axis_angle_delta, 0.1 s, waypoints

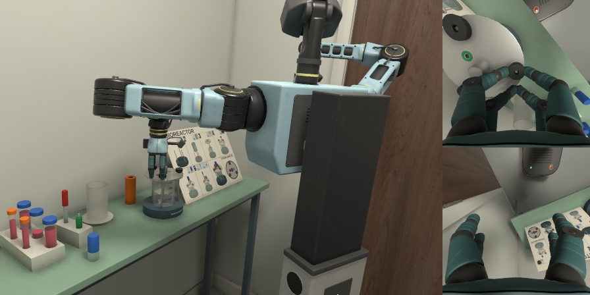R 366 -302 411, 0 0 -100, 0 100 0, 112, tips 19 -66 131, 19 66 131, -19 66 131, -19 -66 131. L 405 290 162, 0 0 -100, -91 42 0, 18, tips 19 17 130, 19 -17 130, -19 -4 130, -19 5 130. Base. Camera -627 680 546, 82 -51 -24, -51 -86 8

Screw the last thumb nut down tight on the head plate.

right position: 0.0 0.1 0.0
left position: 0.0 0.0 0.0; rotation: 0.01 0.03 1.00 1.8; gripper: 0.3; thumb: -0.1 -3.3 -1.9; index: 0.2 4.7 -4.2; middle: 0.0 4.4 -4.9; ring: 0.0 -4.5 -4.8
base: 0.0 -0.1 0.0
